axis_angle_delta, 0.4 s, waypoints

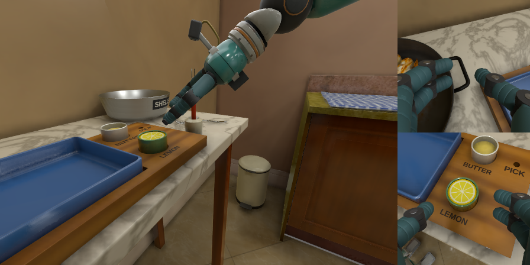R 425 -265 1001, 55 48 -68, 66 -75 0, 69, tips 0 -44 146, 12 42 147, -12 43 146. L 481 214 1118, 76 -10 -64, -12 -99 1, 25, tips 0 22 146, 12 -21 147, -12 -21 147. Base. Head -46 20. Camera 173 -67 1074, 65 -67 -34, -72 -70 0

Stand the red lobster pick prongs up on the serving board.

right position: -4.2 -7.3 1.7; rotation: 0.18 -0.32 -0.93 13.2; gripper: 7.0; thumb: 0.0 -0.1 0.0; index: 0.0 0.0 0.0; middle: 0.0 0.0 0.0
left position: 0.0 0.0 0.0; gripper: 2.6; thumb: 0.0 0.0 0.0; index: 0.0 0.0 0.0; middle: 0.0 0.0 0.0
base: 0.0 0.0 0.0
